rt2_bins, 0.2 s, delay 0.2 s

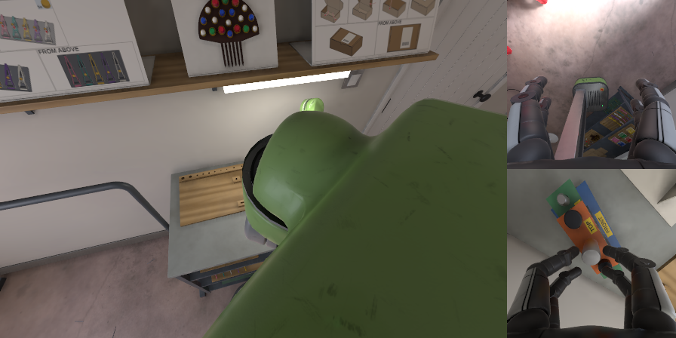R 193 -765 970, 0 0 -100, 15 99 0, 34, tips 18 -25 147, 18 25 147, -18 24 147, -18 -25 147. L 47 569 1060, 0 0 -100, 100 -9 0, 126, tips 18 74 147, 18 -74 147, -18 -74 147, -18 74 147. Base. Head -60 52. Camera 68 -67 1666, 31 -54 -78, -87 -50 0

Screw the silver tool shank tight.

0 124 133 128 128 128 218 186 128 128 128 128 128 128 128 128 128 128 128 128 128 128 128 128 128 128 0 128 128 128 128 128 128 128 128 128 128 128 128 128 128 128 128 128
